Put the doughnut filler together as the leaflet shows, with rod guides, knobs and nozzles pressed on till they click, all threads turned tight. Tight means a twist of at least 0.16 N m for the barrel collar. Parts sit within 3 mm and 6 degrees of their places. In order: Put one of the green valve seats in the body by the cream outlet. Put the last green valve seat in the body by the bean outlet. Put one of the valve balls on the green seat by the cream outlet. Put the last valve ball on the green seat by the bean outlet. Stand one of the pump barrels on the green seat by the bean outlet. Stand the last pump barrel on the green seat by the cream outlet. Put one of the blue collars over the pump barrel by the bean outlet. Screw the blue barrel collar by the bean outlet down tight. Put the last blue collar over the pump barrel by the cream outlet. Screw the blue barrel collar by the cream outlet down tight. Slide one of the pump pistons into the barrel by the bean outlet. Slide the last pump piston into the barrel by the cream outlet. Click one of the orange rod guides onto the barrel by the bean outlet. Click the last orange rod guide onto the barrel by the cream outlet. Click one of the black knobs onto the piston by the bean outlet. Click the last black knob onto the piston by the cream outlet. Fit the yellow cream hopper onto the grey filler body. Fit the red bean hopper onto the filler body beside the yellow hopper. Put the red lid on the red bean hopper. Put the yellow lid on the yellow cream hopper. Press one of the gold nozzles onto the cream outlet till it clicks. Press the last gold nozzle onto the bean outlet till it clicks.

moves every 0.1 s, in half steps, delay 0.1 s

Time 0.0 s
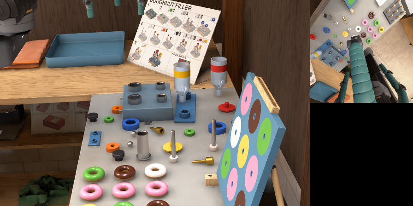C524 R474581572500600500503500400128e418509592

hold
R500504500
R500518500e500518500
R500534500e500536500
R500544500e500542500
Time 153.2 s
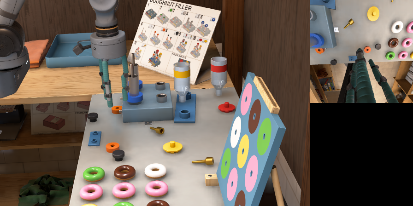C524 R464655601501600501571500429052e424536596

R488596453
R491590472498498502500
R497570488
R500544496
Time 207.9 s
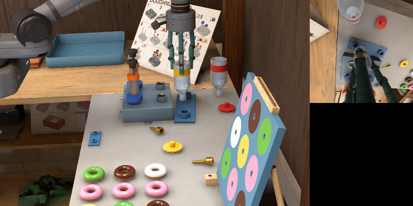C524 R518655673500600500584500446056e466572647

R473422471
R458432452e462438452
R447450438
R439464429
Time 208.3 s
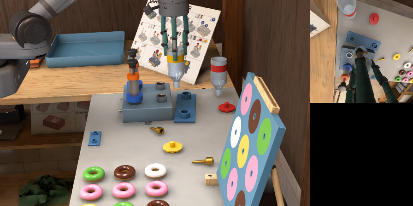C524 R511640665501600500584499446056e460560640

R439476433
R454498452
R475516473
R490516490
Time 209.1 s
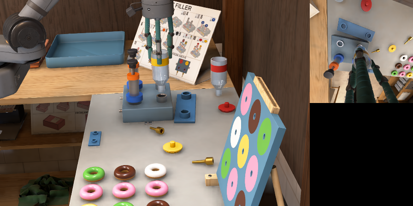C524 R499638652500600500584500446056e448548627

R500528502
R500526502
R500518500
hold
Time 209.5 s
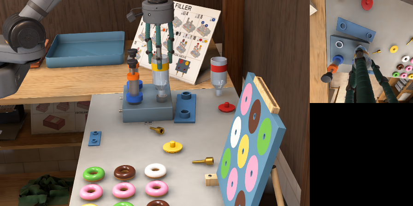C524 R499643652500600500584500446056e449550627

R500502500
R500500500
hold
R500500500
R500508500
R500516500
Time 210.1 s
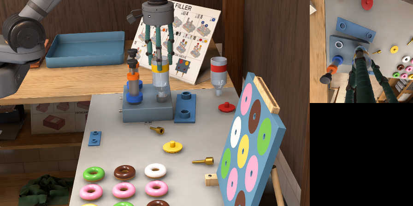C524 R499644652500600500584500446056e450550627

R500516500
R500512500
R500506500
hold
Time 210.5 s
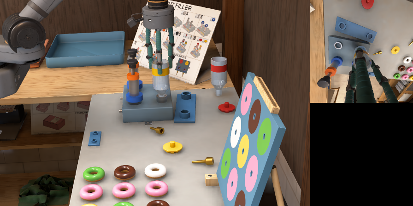C524 R499647652500600500584500446056e450551627

hold
R500502500500500500521
hold
hold
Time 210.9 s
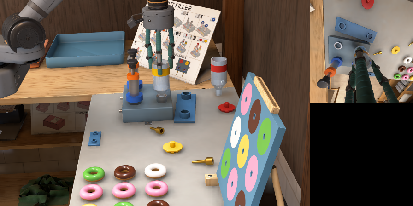C524 R499648652500600500584500446061e450551627

hold
hold
hold
R500488500
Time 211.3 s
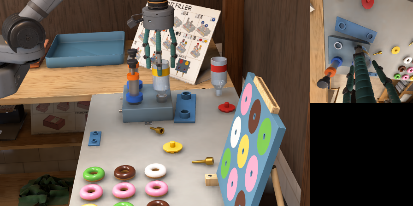C524 R499648652500600500584500446078e450551627

R500468500
R508446506
R521428515502502496500
R543440530504504490500
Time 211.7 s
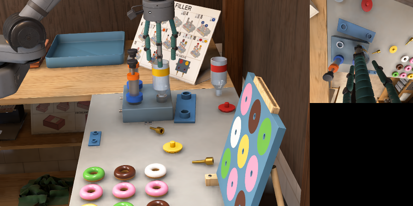C524 R501639653501600500584500445078e449549627

R566476545505504486500
R584504556507506484500
R590516560507506482500
R586518558507506480500
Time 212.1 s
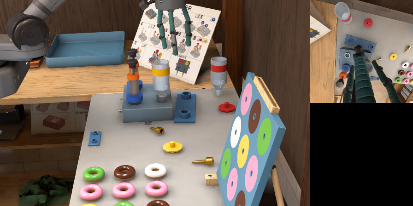C524 R516634663511599505581494442078e454552633

R586518558509506478500
R588516558509508478500
R590518558509508478500
R590518560507506478500
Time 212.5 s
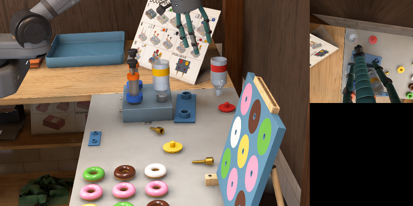C524 R534638676525596509577486437078e462563642

R590518560507506480500
R574522549507504482500
R547532530505502488500
R524526511502502492500
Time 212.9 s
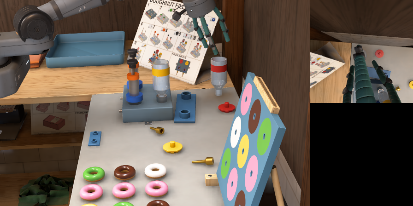C524 R550642687536592512573481434078e469578653

R512512503
R504502502
hold
hold
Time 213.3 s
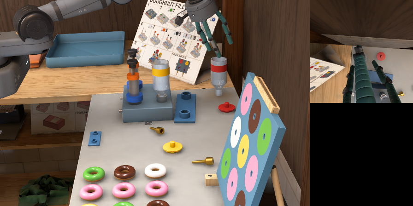C524 R552645688538591513572479433078e470582654

R498516500
R498534502e500512492
R498544504e500520492
R500546502
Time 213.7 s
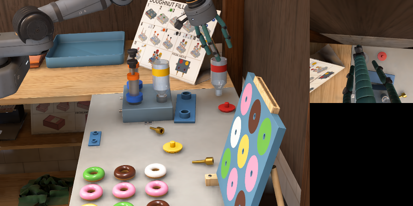C524 R551650688539591513571479433078e470583653

R500542500
R500532500
hold
R500504500
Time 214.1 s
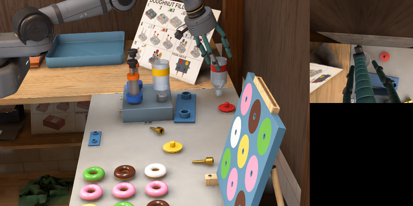C524 R551658688538591513571479433078e470587652

hold
hold
R500500500500500500478
hold
hold
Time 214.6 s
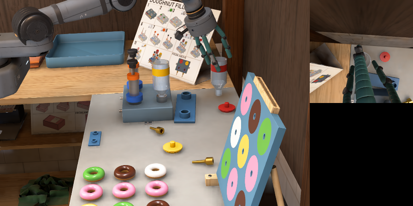C524 R551658688538591513571479433076e470587652

hold
hold
hold
R500496500
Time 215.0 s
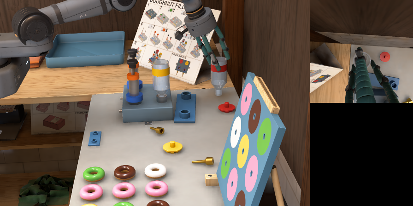C524 R551658688539591513571479433060e470587652

R498478500500500500495
R492458500
R468444495
R442440490
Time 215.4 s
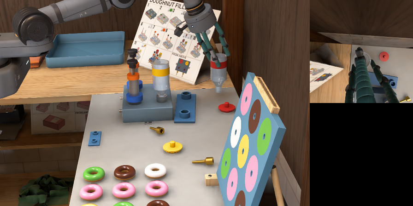C524 R551653688539591513571479433060e469584652

R421450485
R407466484
R401474486e432440457
R403474484e432448459
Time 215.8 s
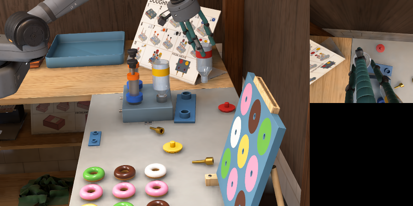C524 R535643686540591513571479433060e457567643

R403474484
R403476484
R405476486
R411480486
